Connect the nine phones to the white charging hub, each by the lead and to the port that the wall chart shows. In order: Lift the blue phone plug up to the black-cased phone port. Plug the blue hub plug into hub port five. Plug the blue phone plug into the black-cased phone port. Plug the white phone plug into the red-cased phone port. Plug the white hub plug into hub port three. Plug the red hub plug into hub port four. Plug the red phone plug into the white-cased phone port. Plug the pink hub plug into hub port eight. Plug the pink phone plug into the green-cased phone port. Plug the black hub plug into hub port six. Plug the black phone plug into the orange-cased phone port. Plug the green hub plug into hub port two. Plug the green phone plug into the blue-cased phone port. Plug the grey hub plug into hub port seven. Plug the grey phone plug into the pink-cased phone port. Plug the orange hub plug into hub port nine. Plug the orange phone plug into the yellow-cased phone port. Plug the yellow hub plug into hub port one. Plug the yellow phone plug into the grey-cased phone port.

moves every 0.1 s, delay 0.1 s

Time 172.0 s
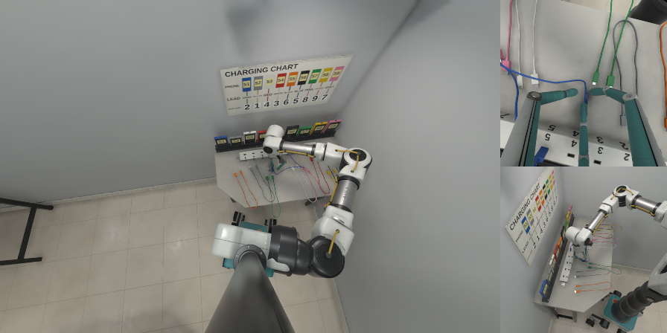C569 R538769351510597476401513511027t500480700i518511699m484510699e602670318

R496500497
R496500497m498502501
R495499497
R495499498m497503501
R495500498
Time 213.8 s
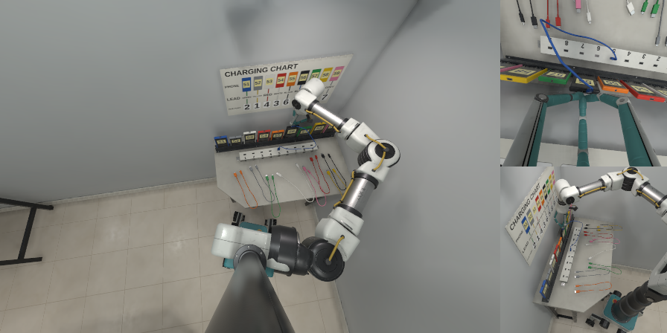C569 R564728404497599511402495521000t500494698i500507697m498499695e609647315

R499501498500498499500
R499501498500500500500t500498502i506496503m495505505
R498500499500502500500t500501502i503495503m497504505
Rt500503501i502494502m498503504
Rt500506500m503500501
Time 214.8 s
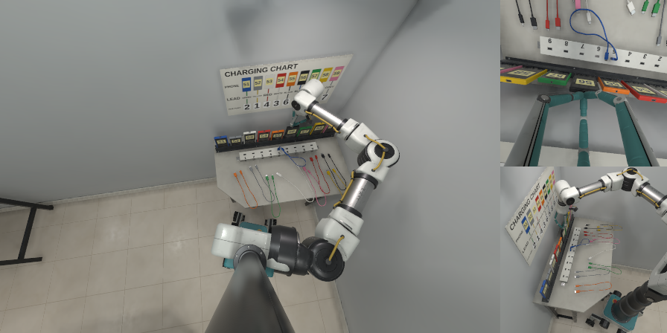C569 R565729404498599511402495522000t500495700i505503700m495503700e609647315

R498498498
R499497496t500502498i496497497m503498498
R500496492t500494499i504502499m496502499
R500495485t500490499i509505499m492505499
R499497478t500491500i509505500m492505500
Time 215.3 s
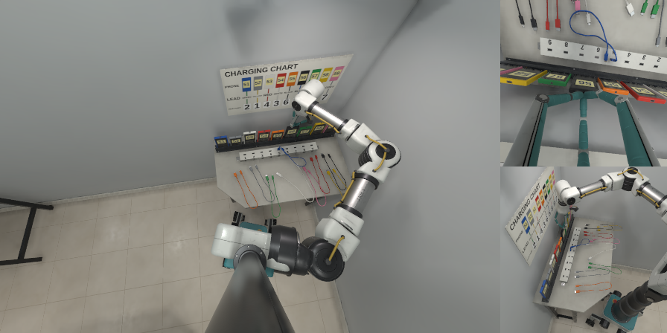C569 R565729403498599511403495522003t500491699i506504699m493504699e609647314

R496501472
R493507469
R490512468
R489515468e514504487
R489517471500501500500
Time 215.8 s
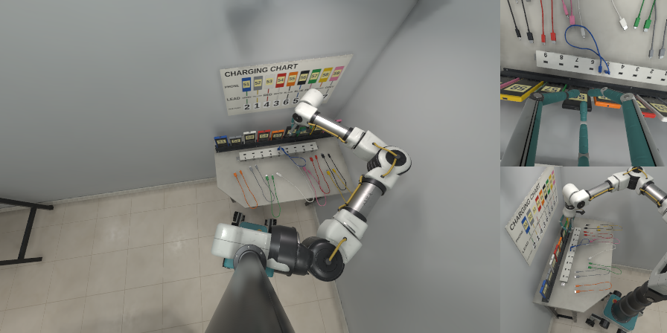C569 R563731391498599511402495522019t500484699i514508700m486508699e616648309

R488518475500503500500
R487519482500505501500
R485522486501507501500
R484524489501508501500
R484524490501508501500
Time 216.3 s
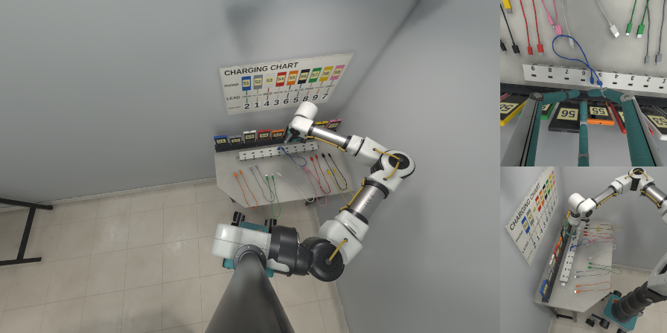C569 R558738382498599512404495528020t500484699i514508700m486508699e619649306

R487519492501507501500
R491514494501505501500
R495507497
hold
hold
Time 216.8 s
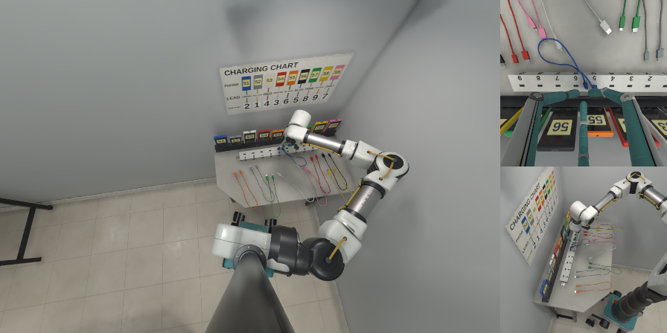C569 R554745380498599514407493535020t500484699i514508700m486508699e619654307

hold
R500504501498497503500
R501508504497495506500
R503513508495492509500
R503515510495491510500
R502516508495492509500
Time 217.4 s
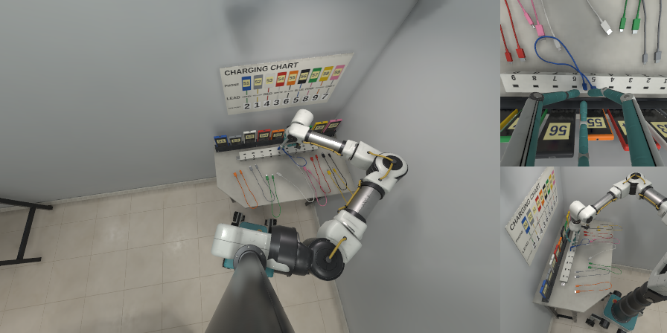C569 R554748381492599510406489531020t500484699i514508700m486508699e619656306

R501516505497494507500
R499514501498496504500
R498513499
R496511497
R496511497
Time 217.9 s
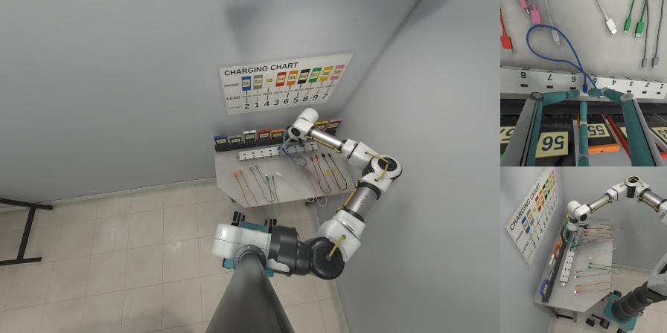C569 R554755383481598504405481523020t500484699i514508700m486508699e618661307

R496510496
R496510497
R496509497
R496508497
R497506498
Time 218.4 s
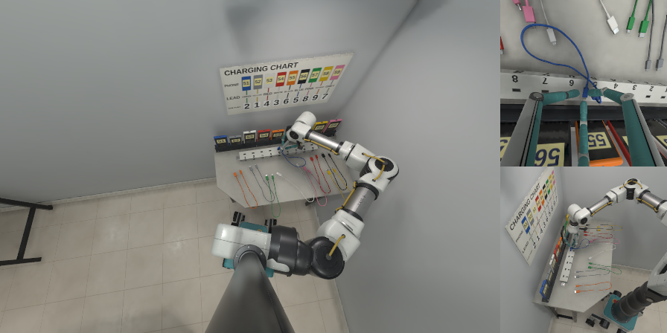C569 R553760382481598504405481523019t500484699i514508699m486508699e617664307

R497505498
R498503499
hold
hold
R499499499m501500500
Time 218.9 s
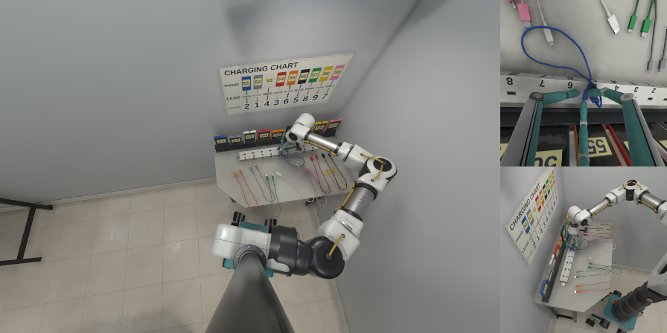C569 R552762382481598504405481523019t500484699i514508699m486508699e617665307

R498497499501502498500t500504499i495497498m506497498e499495502
R495497497502505494500t500508497i489494496m511494496
R493497496504509489500t500499501i501500501m498501501
R491498495504510488500t500496502i505503503
R492498496504509488500i508505504
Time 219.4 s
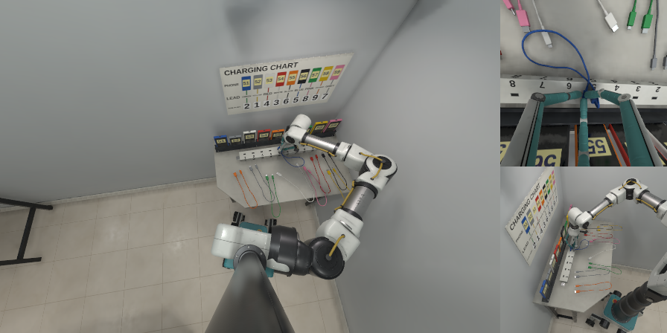C569 R551762381489599507405488529011t500487699i510505698m490506698e616663308

R495498497502506492500i505503502
Ri504503501
hold
hold
Ri501501500
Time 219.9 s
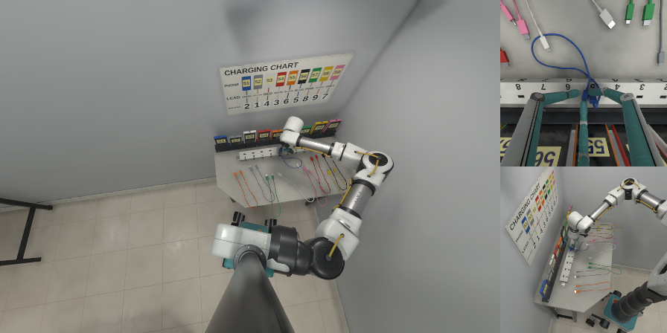C569 R551761380499599510407495536020t500485700i516509701m486508700e614662311

Ri500500499
R498499499502500500500t500497500i502502499m498501500
R498499498508498501500m497501500
R496499497513497502500i503502500
R496499496511497502500t500499500
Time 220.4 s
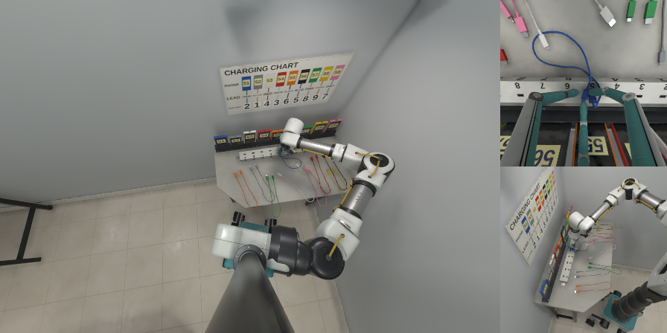C569 R551761380498599515406493534025t500482700i517510699m484509700e615662310

R495499497
hold
hold
R498500500i500500501
R499502499
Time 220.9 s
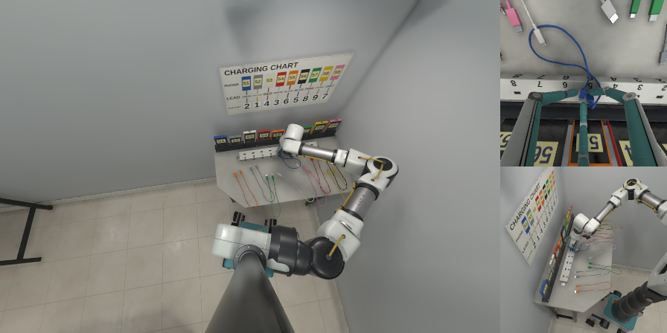C569 R549761381496597522406489532026t500481700i518510699m484509700e618663307

R499504499
R500504499
R501503500
R502501500t500501500i499499500m501500500
R504501500t500508498i490494497m510495497
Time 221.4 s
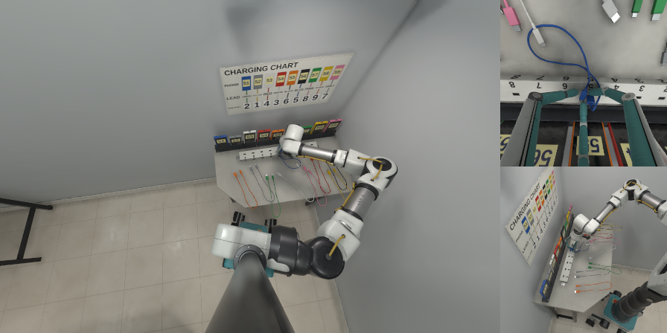C569 R550763381496597522406489532025t500482700i516510700m484509700e618664307

R505501500t500516494i481488492m520489492
Rt500520493i475485489m525485489
R501499499t500496502i506503503m495501502
Rt500491504i512503504
Rt500489504i514503504
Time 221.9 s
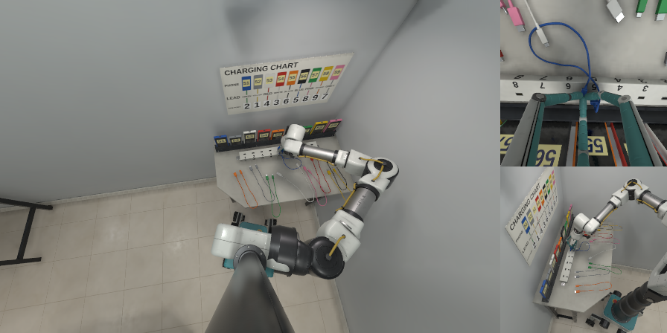C569 R551763381496597522406489532005t500491697i507506698m493503697e619664306

Rt500490503i509503502
Rt500494502m500501500
R499499499t500496501
Rt500497501i503501501
Ri502501501
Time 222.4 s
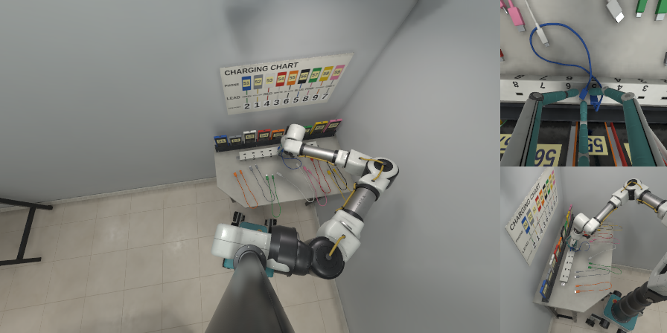C569 R551763381496597522406489532023t500481700i517509700m486508700e619664306

Rt500499500i501500501
Rt500501500i500500501
Ri499500500
Rt500502499i499500500
Rt500502499i498500500
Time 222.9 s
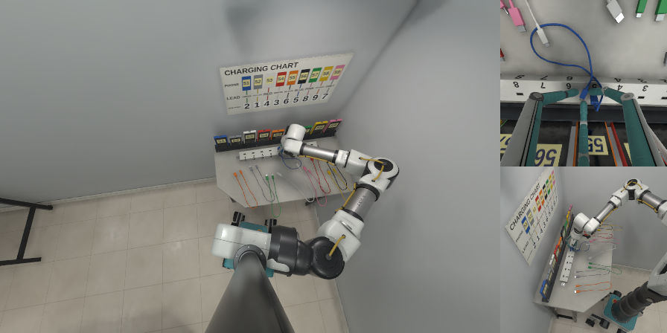C569 R551762381496597522406489532023t500482700i517509700m486508700e619664306

Rt500502499i498499500
hold
Ri499499499
hold
hold
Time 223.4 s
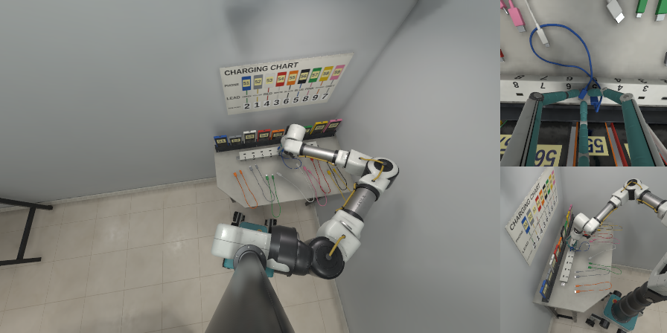C569 R551763381496597522406489532019t500484699i514508700m486508700e619664306

hold
R498497499500501500500
R498496500499505500500
R498497500498509500500
R498498500497513500500
R498499499496516500500
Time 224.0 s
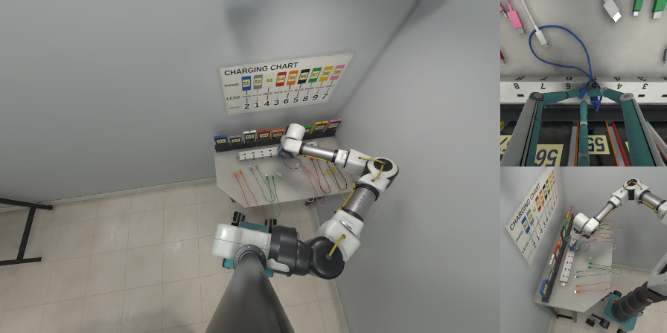C569 R551762381497598521407489536019t500484699i514508699m486508700e618664307

R498498499496517499500
R498499500496516499500i500501500
R498500500496512499500
R499501500496507500500
R499502500496503500500
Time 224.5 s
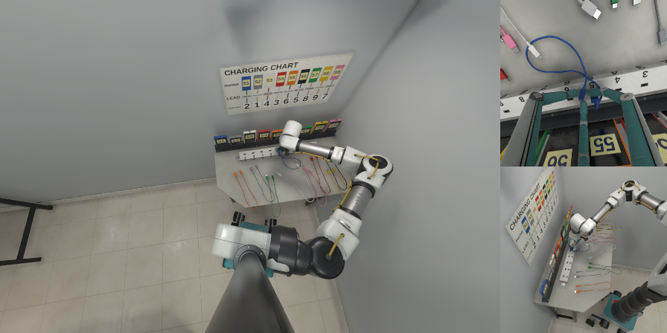C569 R551763381502599515419493558020t500484699i515508699m486508700e614665310

R499502500496501501500
R499502500i499501500
hold
hold
hold
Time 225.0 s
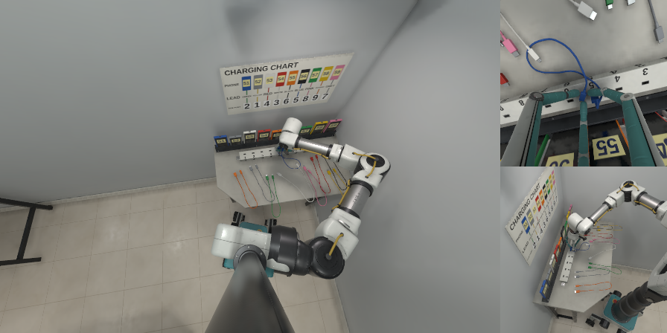C569 R551763381501599511420494559020t500484699i514508699m485508700e613665311

Ri499501501m501499500
hold
hold
hold
R500501499
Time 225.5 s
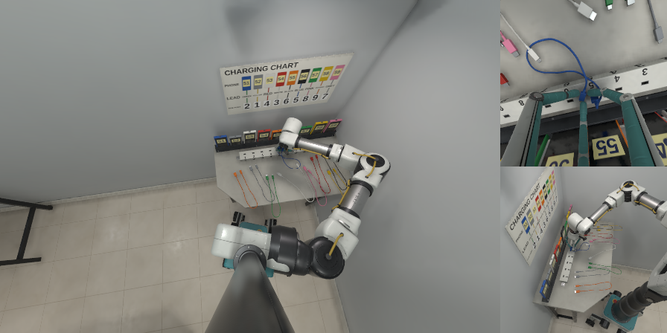C569 R551763381501599511420494559020t500484699i514508700m485508700e613665311

R502501499m502499499
R502501500
R503502500i500501500
Rm501500500
R501501500500500499500m501500501
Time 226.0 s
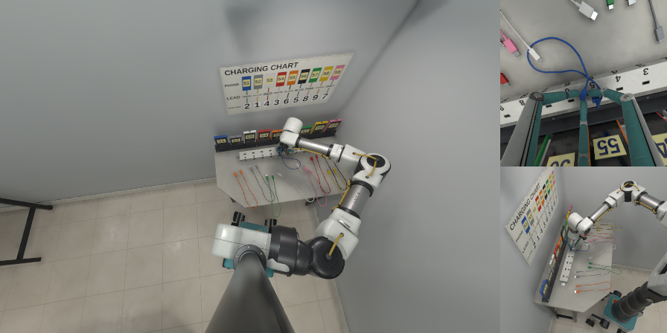C569 R552763381501599511420494559019t500484699i514509700m487508699e614665311

hold
Rt500504500i496497500m499500500
Rm499500500
Rt500504500i496497500
Rt500501500i499499500m501499500
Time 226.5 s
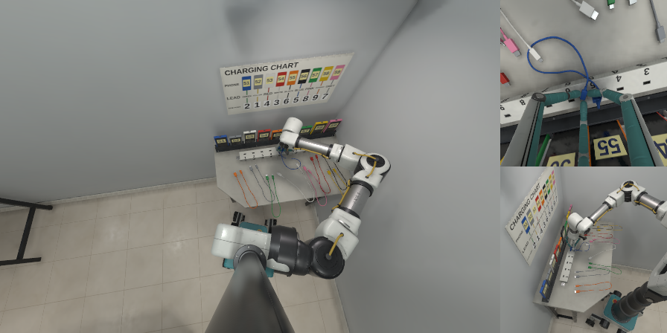C569 R552763381501599511420495559016t500487699i512508699m486508699e613665311

Rt500505499i494496498m507496498
Rt500509497i488493496m512493496
Rt500510496i487492495m513493495
R500501499
R500499499
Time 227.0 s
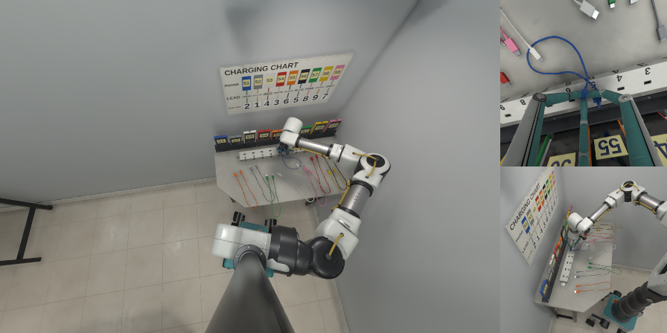C569 R552763381501599511420495559012t500489699i510507699m488508699e613665311

R500495499
R502487499
R504478498e506485497
R504476498t500505499i493494497m503497499e506484497
R502483498e504489498
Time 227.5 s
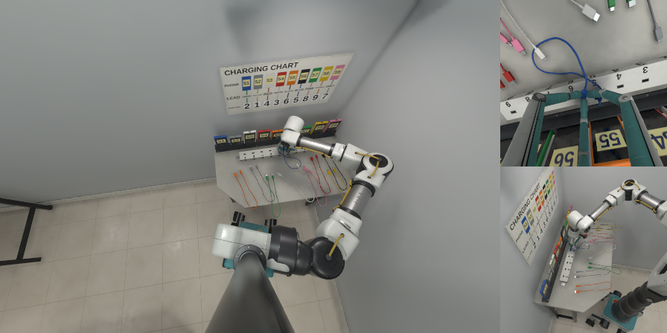C569 R554759381502599511420495559008t500489698i510507699m493505697e614663310

Re502499498
R499497500
hold
hold
R504501500503500500500
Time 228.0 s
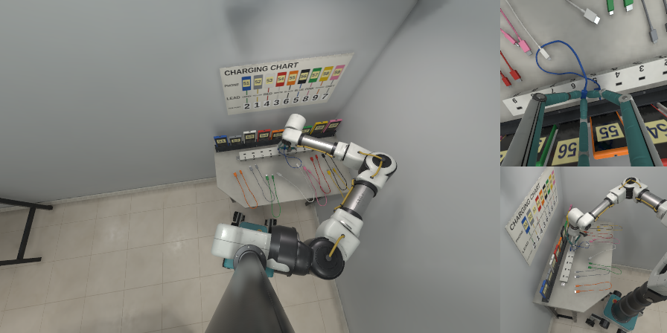C569 R554756381501599511420495559009t500489699i510507699m492505698e615661309

R510503502507500499500
R515506502510500499500
R516507502511499499500
R511509501508499499500
R505511501
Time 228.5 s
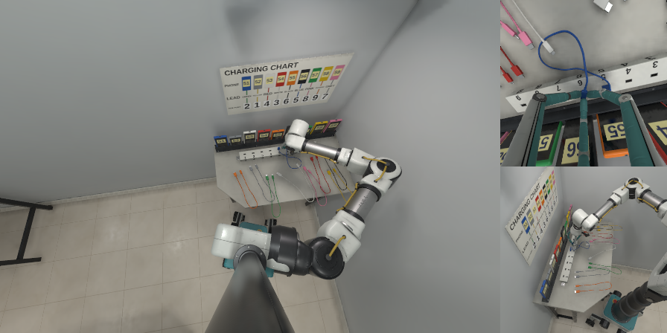C569 R559758383502598521419489558009t500489699i510507699m492505698e619663305

R500511500
R498510500501500500500
R498506499
R499502499t500505499i495496498m503498499
Rt500502500i498499500m501499500
